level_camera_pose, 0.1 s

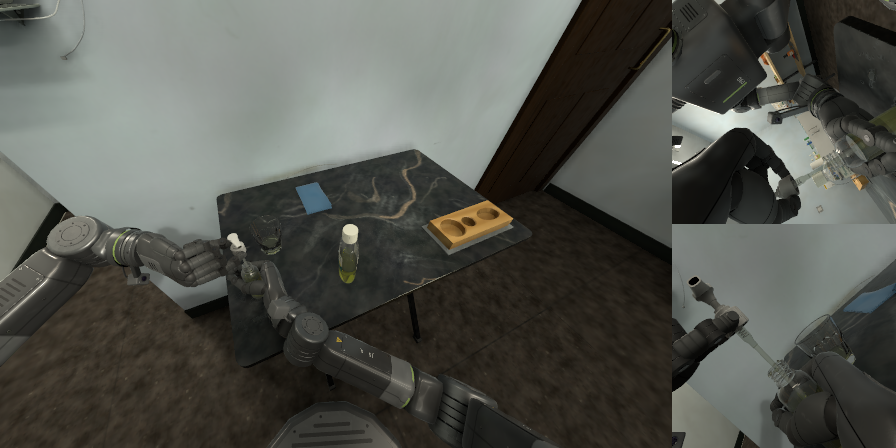R -228 449 268, -98 12 16, 15 -11 98, 0, tips 15 42 123, 22 49 125, 4 47 123, -13 47 121, -28 48 108. L -185 339 255, 82 16 56, -56 -1 83, 9, tips 15 -29 124, 15 -63 125, 6 -45 63, -10 -42 56, -22 -41 51. Base. Head -3 37. Camera 510, 1 72 69, 100 -1 0
R443612317402512516515489598000t500500500i500500500m500500500r500500500l500500500 L454585314582516556444499583009t500500500i500500500m500500500r500500500l500500500 B500500500 E500500

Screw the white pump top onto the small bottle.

R443612317402512517515489598000t504528485i498483492m500497498l501500500 L454592314582516556444499583000t502483495i503516495l501501501
